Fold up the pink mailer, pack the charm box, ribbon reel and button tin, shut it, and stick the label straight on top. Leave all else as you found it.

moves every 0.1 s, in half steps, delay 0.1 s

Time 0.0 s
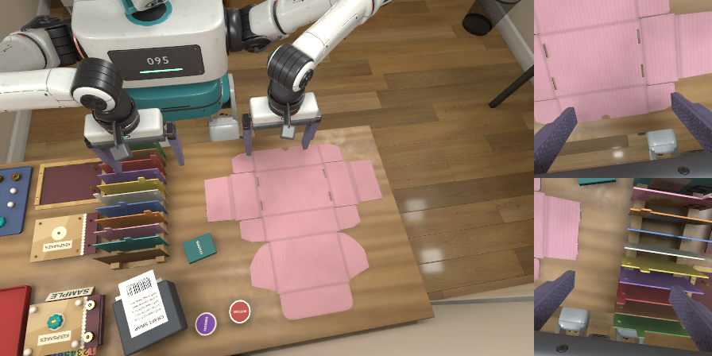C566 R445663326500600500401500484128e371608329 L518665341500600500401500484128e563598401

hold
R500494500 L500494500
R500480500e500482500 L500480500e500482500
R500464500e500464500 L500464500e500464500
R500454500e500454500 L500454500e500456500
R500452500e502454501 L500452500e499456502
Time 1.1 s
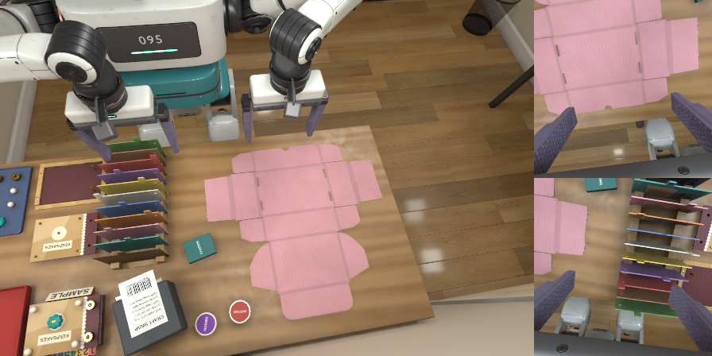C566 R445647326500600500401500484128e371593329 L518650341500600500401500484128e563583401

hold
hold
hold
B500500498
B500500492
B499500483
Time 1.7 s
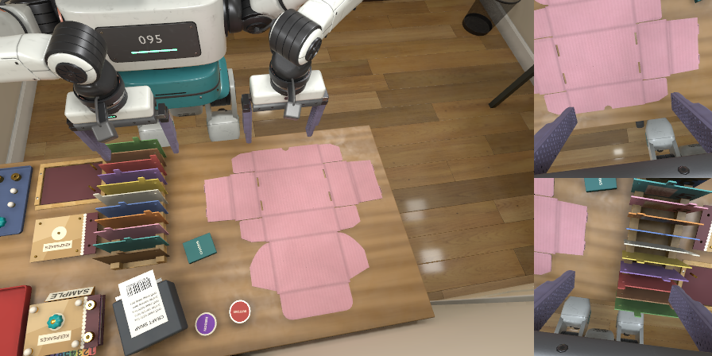C566 R445648326500600500401500484128e371593329 L518650341500600500401500484128e563583401

B499500473
R497500501 L498500499 B499500464
B498500456
B498500449
B498500442
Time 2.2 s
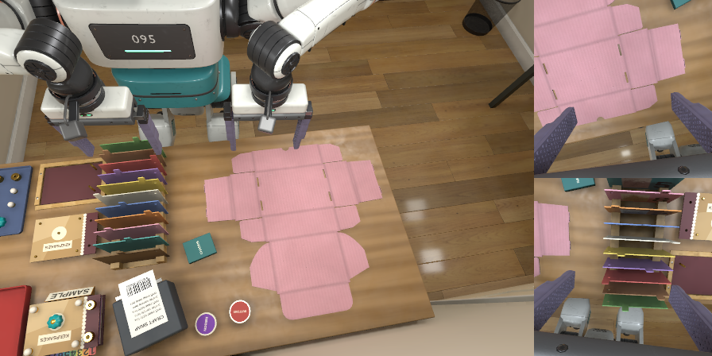C566 R434648327500600500400500495128e361593338 L509650333500600500400500495128e560582388

B498500436
R498500499 L498500499 B497500430
B497500426
B497501423
B497501421
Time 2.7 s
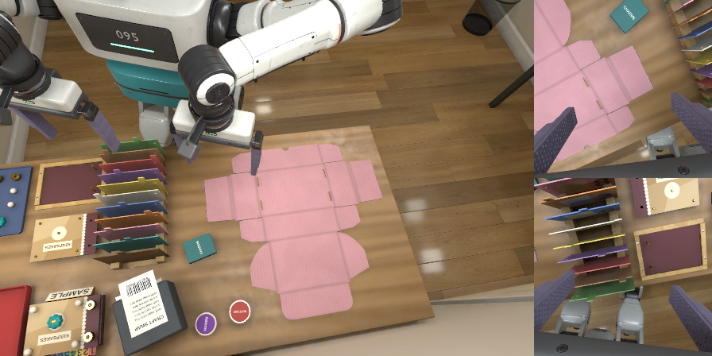C566 R411648333500600500402500520128e343593362 L484650320500600500402500520128e548582360

B497500420
B498500419
B498500420
B497500422
B497500426
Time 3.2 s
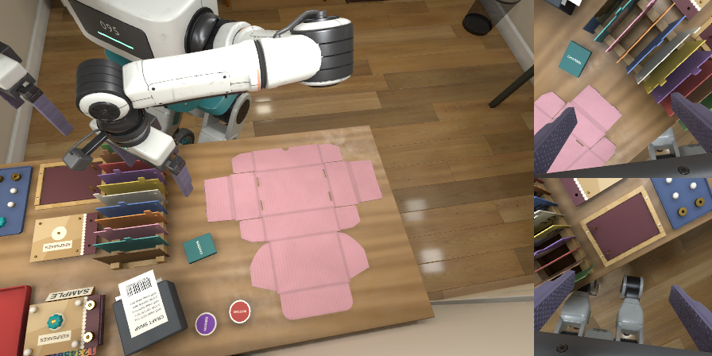C566 R386648347500600500413500549128e330593396 L452650313500600500413500549128e525582332

B497500430
B498500434
B498500440
B498500447
B498500455
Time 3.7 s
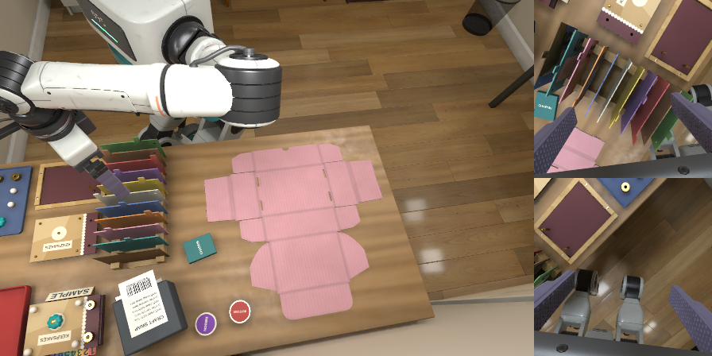C566 R369648365500600500428500570128e328593427 L424650315500600500429500570128e499582314

B499500462
R501500498 L501500498 B499500471
B499500480
L503500499 B499500489
R503500499 B498500498
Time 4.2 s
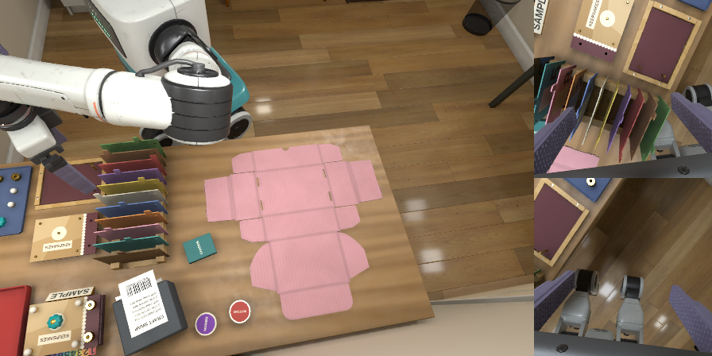C566 R363648376500600500438500579128e330593442 L411650319500600500438500579128e485582308

B491500505
B481500512
B470500518
B460499524
L504498501 B452499529
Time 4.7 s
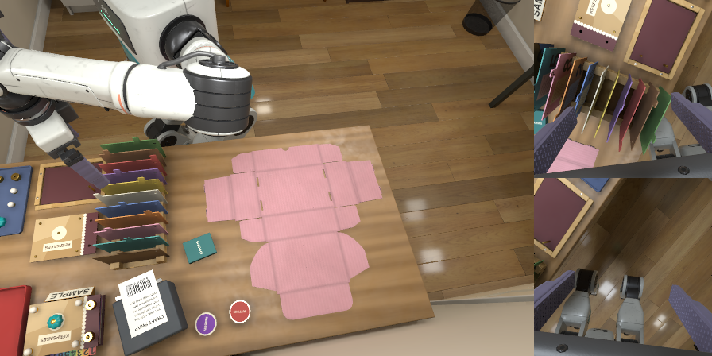C566 R370648378500600500436500577128e336593443 L419650322500600500436500577128e494582314

L504498501 B445499533
B440498536
B436497538
B434497540
R500500500 B434498540
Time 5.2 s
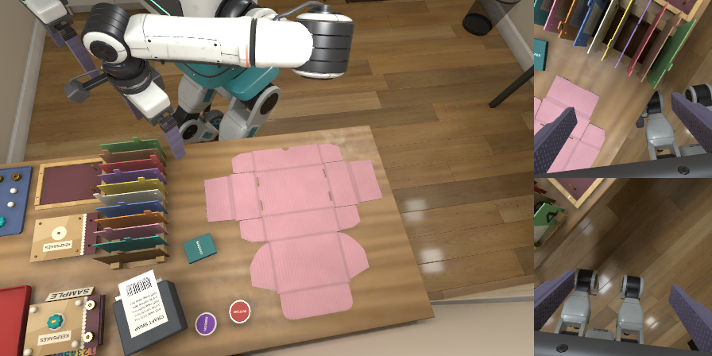C566 R400648390500600500427500568128e357593450 L456650341500600500427500568128e531583342

B435498539
B438498537
B444498534
B451498531
B458499526
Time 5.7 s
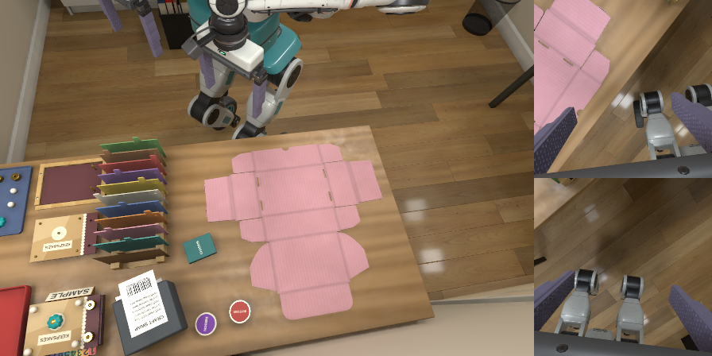C566 R432647407500600500418500557128e380593460 L494650367500600500418500557128e568583379

R498500499 B467499520
B477500514
L496502499 B487500508
L497502497 B497500504
B504500508
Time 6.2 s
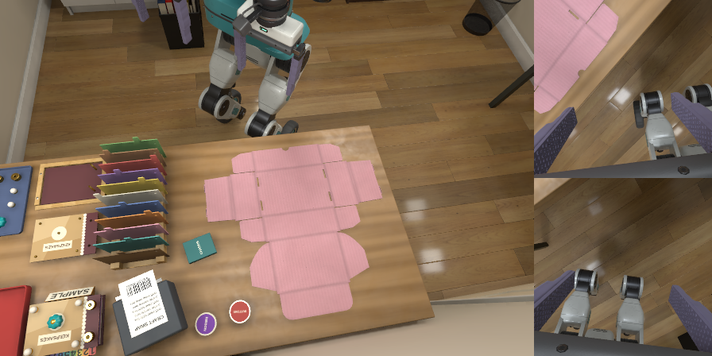C566 R445647417500600500414500551128e390593466 L510650381500600500414500551128e584583398

B509500518
B514501530
L502500501 B518501540
B522501549
R501500498 B525501557
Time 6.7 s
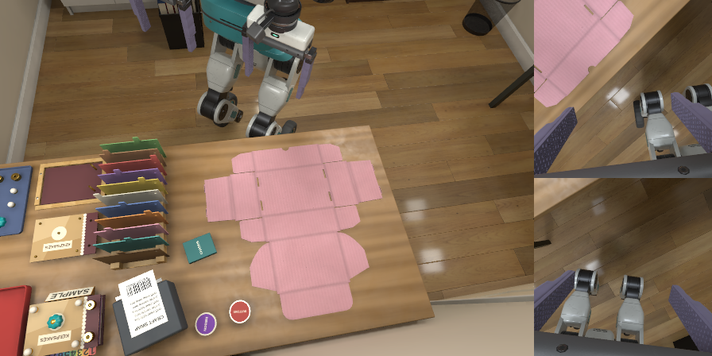C566 R449647407500600500410500544128e390593452 L517650377500600500410500544128e588583400

B528502564
L503500499 B531502569
B534502574
B535502577
B535503578
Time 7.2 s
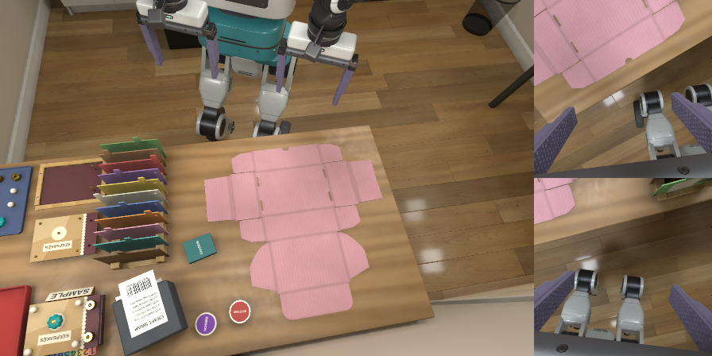C566 R465647382500600500402500520128e397593411 L538650369500600500402500520128e602583410

R502500501 B535503578
B535503578
B534502575
B532502571
B530502565
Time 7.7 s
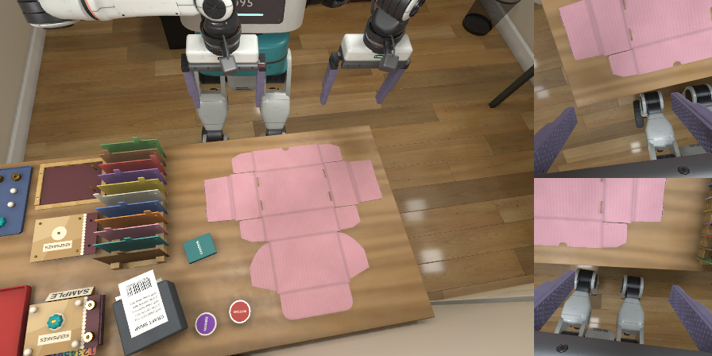C566 R491648358500600500400500490128e418593365 L565650368500600500400500490128e614583425

B526501558
B523501550
B519501542
B515501533
R498500499 L498500499 B510500522
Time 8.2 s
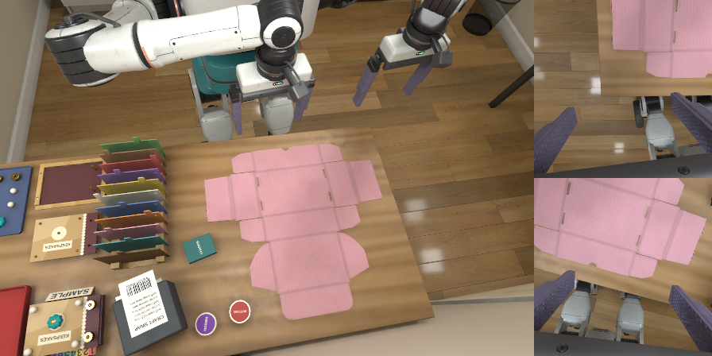C566 R514648346500600500405500470128e440593338 L584650371500600500405500470128e619583438

B505500511
R496500501
L500500500
hold
hold
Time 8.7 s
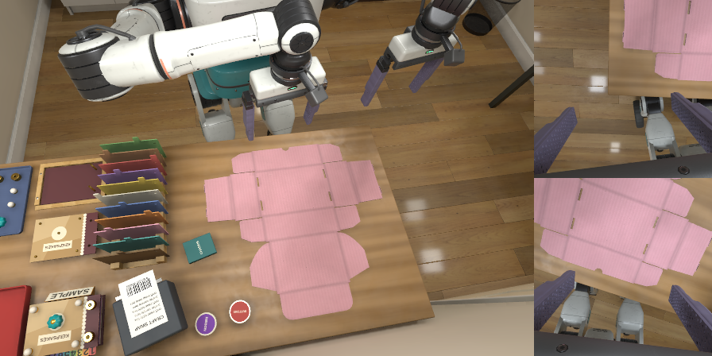C566 R518648344500600500406500465128e445593333 L587650372500600500406500466128e620583440

hold
L502500501
L506498502500496500500
L511496504498492499500
L514494507497488501500
L519492511497484501500e503504527
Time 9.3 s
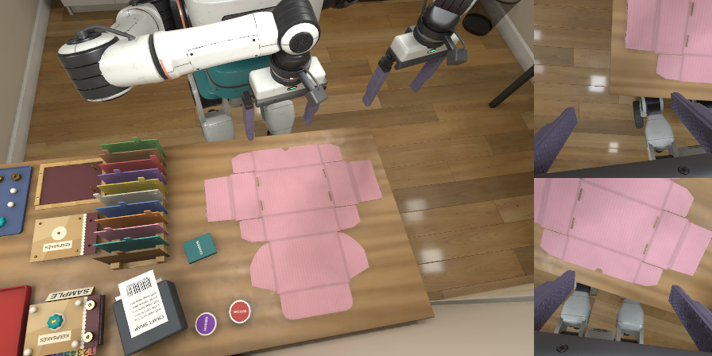C566 R518648344500600500406500466128e445593333 L588649373500600499407500463128e620583441

L526490511496478501500e503504533
L527490514495476502500e504508536
L530490517496474505500e505512540
L533490520496470505500e506516543
L532490522494466506500e507522545
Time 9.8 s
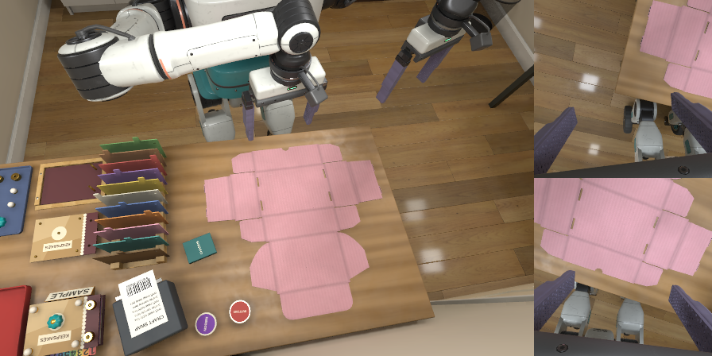C566 R518648344500600500406500466128e445593333 L595647376498600495417496445128e622585450

L532492524493464508500e508526548
L530496523494464511500e509532546
L527500525495464513500e510538544
L524502523495464513500e510544544
L518504521496464516500e511548536
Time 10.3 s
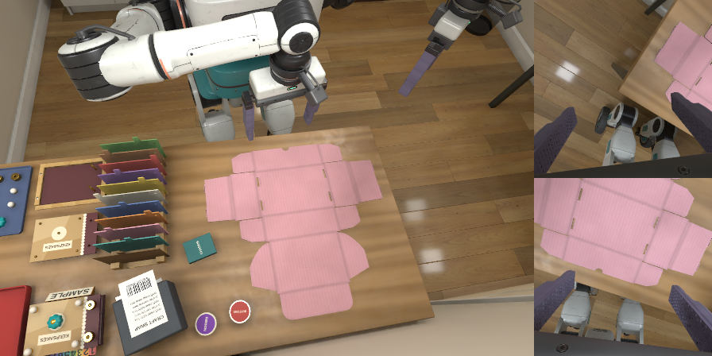C566 R518648344500600500406500466128e445593333 L604645383491599488441485421128e624594463

L510508519497466520500e511552529
L503512514496466522500e512560526
L497514509498468523500e512560513
L490514503501472522500e513560505
L484514496503476522500e515560495
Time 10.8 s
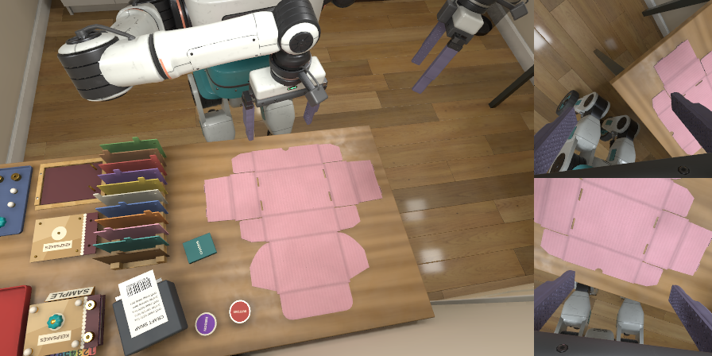C566 R518648344500600500406500466128e445593333 L606648387478595479473473407128e628610471

L476514491502480524500e515560488
L469514487505482523500e514558478
L463510485506486519500e515558465
Re500500500 L458508481508490518500e514550454
L453504477509492516500e514540448
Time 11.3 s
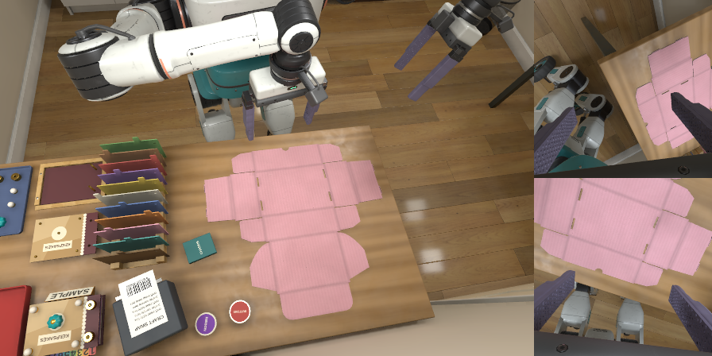C566 R518648344500600500406500466128e445593333 L599651384462590476498473404128e632627466

L447498475510494512500e513532435
L447496477510496508500e510524431
L450494480511498504500e506510430
L452492481511500500500e504500429
L453492483510500495500e501488432
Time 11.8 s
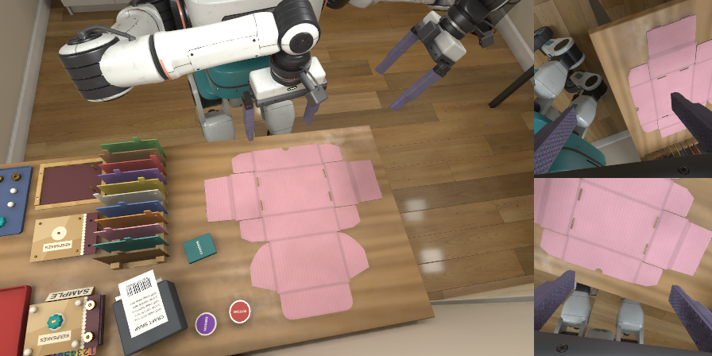C566 R518648344500600500406500466128e445593333 L585651378455588483505483402128e635634448

L454492486512500491500e500480436
L460490488510498489500e496472435
L465490490510498484500e494468439
L469490493508496484500e488464445
L472490494507496481500e488458451
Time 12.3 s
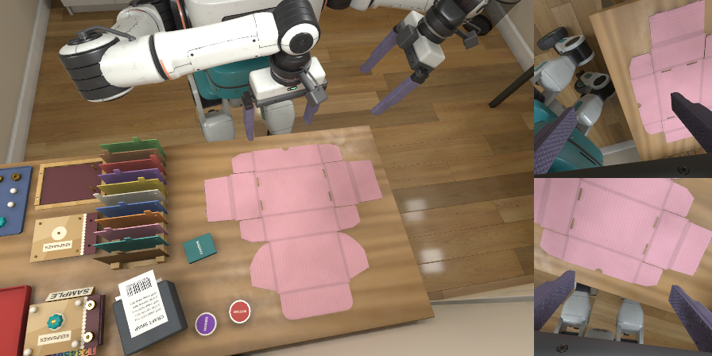C566 R518648344500600500406500466128e445593333 L574649374464593492505494400128e634628430

L478492496507496481500e487456459
L482490496505494481500e486456463
L488492498503494480500e484460467
L492494499502494482500e485462476
L494494498502492484500e485462482
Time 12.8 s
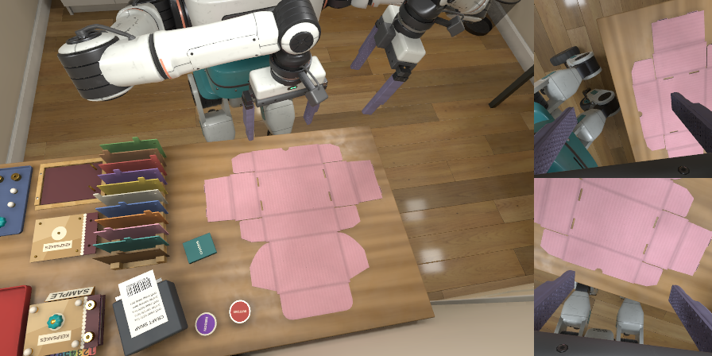C566 R518648344500600500406500466128e445593333 L568646373483598496509498400128e630617418

L494494498499494485500
L496494499499494485500e486470485
L498494499500494487500
L500496500501496492500e491478495
L501498498500498494500
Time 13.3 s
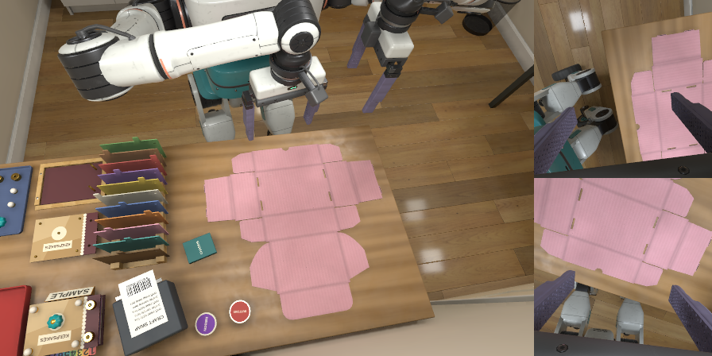C566 R518647344500600500406500466128e445593333 L567644373497600496515497401128e626608413

L500498500
hold
hold
R502520482507504492460 L488522487500500500460e496490499
R505540463515510482460 L473548475500500500460e488490485
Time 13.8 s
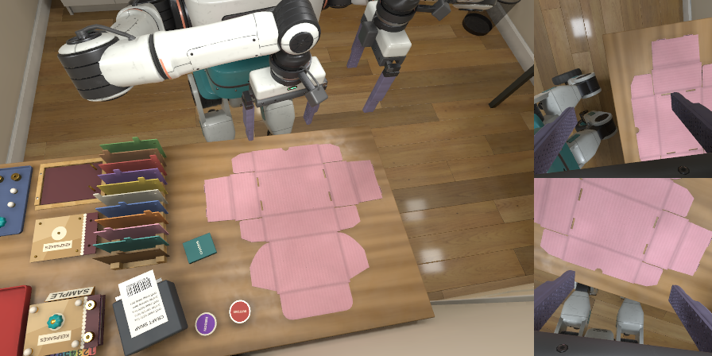C566 R518648344500600500406500466128e445593333 L567644373500600496516496401128e625606413

R507558445522516474460 L458566462500500500460
R510568438523518470500 L452578457500500500463
R511572434524518468460 L450584455
R513572435524518468460 L450582456
R517574442523516472460 L453582460
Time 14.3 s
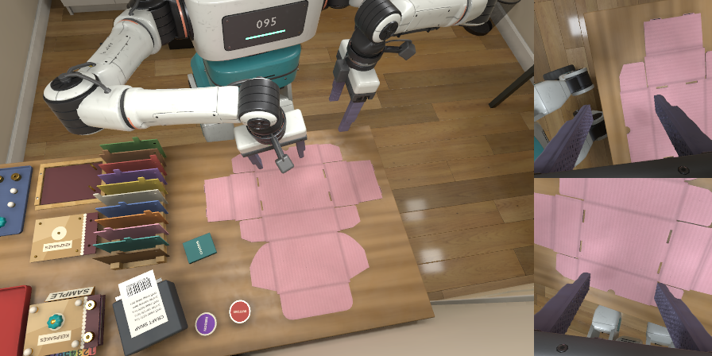C566 R520663330525595518406528481088e430612328 L556662363501600497516497401084e619608402

R520576456516512478460 L457584461
R527578473509508486460e499546497 L462584469e474530461
R529576489505504493462 L467580480
R527566501 L476570489
R522552504 L482558496
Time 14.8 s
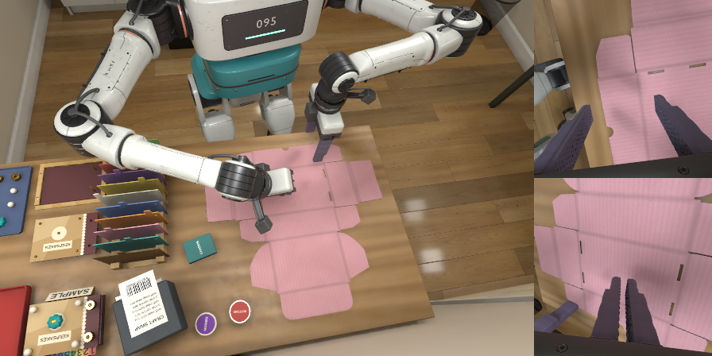C566 R526684320543586528411546496000e427628327 L545685354501600497516497401084e611617389

R514528503 L492532499
hold
R500500500
hold
R500502500500502500500 L500502500
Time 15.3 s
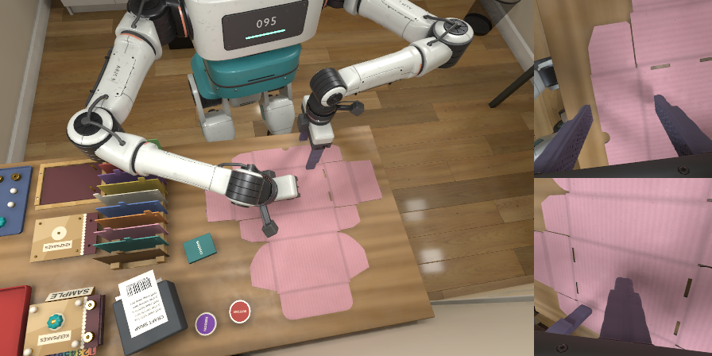C566 R529691320543586527411546496000e429632326 L542693354501600496516496401084e610621387

R501514498 L500514500498498499500
R501528498 L500526500
R500534500 L500530500
R500532500 L500526500
R500528500 L500522500
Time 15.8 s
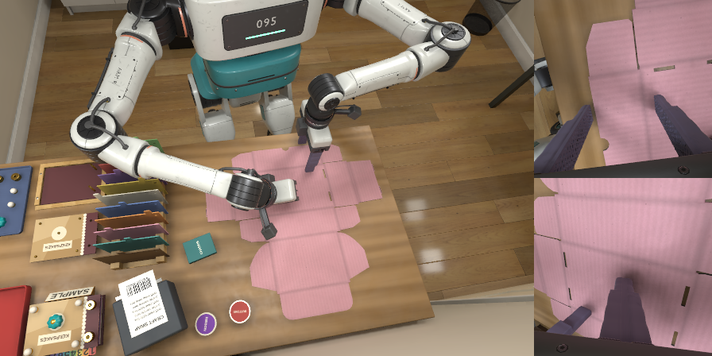C566 R529697320543586527411546496000e429634326 L542698354501600496517496402084e610624387

R500532500 L500520500
R500530500 L501522498
L501522498
hold
hold
L501522498496500499482
